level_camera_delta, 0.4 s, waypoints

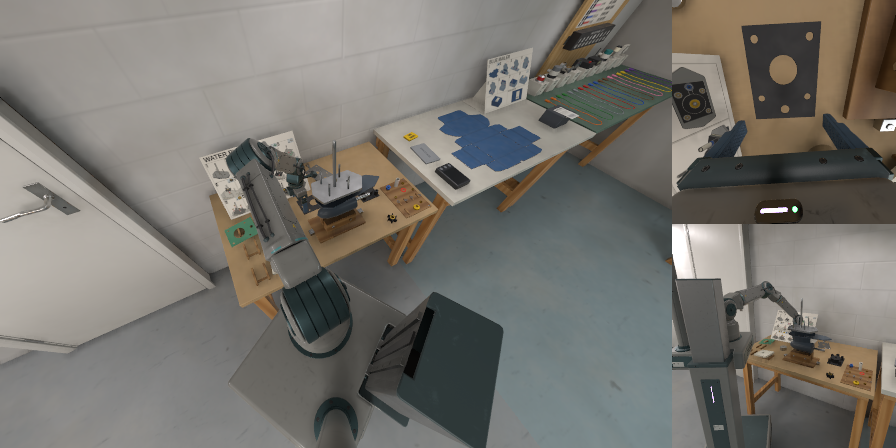R -177 836 719, 0 100 -1, 52 0 -85, 110. Base. Head -59 55. Camera 872, 0 82 57, 100 0 0

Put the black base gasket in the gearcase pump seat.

R506532500500505500500 B500500500
